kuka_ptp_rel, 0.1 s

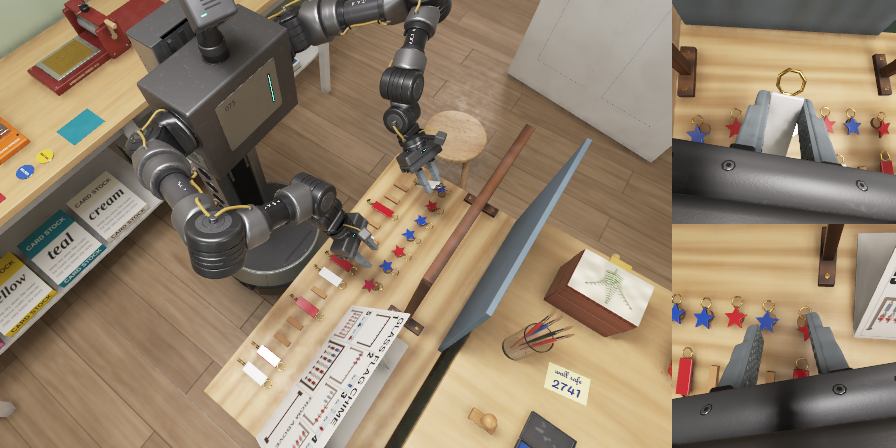R joints 111 20 -115 114 -57 -25 -14, 592 -103 168, 58 16 -80, 26 -97 0, 42. L joints 116 26 -116 114 -55 -26 -19, 624 145 222, 67 -15 -72, -22 -98 0, 27. Torso joints 674. Base. Camera 767 -461 1143, -28 35 -90, 80 59 -2

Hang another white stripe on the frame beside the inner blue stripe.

R: PTP_REL {A1 -1.27, A2 0.50, A3 -0.77, A4 0.39, A5 -1.08, A6 1.34, A7 1.98}
L: PTP_REL {A1 -0.17, A2 -0.06, A3 1.14, A4 -1.83, A5 2.42, A6 -1.44, A7 -3.36}
L: GRIP(20.7)
